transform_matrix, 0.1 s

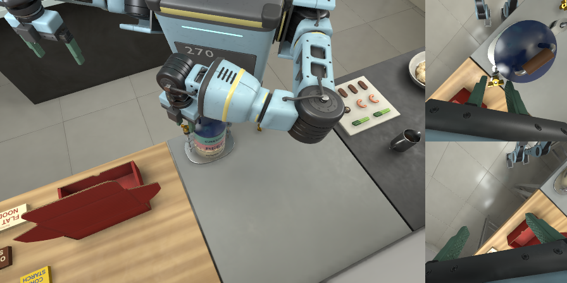R 310 -379 339, 0 0 -100, 0 100 0, 110. L 352 -28 190, 0 0 -100, 31 95 0, 35. Base. Camera 719 149 817, -46 -12 -88, -24 97 -1
right matrix: -1.000 -0.002 0.003 0.310 -0.002 1.000 0.005 -0.379 -0.003 0.005 -1.000 0.339; gripper: 0.110
left matrix: -0.950 0.312 0.000 0.352 0.312 0.950 -0.002 -0.028 0.000 -0.002 -1.000 0.190; gripper: 0.035
base: 0.000 0.000 0.000

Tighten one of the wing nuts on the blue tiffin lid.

right matrix: -1.000 -0.002 0.004 0.310 -0.002 1.000 0.005 -0.380 -0.004 0.005 -1.000 0.339
left matrix: -0.982 -0.188 -0.007 0.352 -0.188 0.982 0.002 -0.028 0.007 0.003 -1.000 0.190
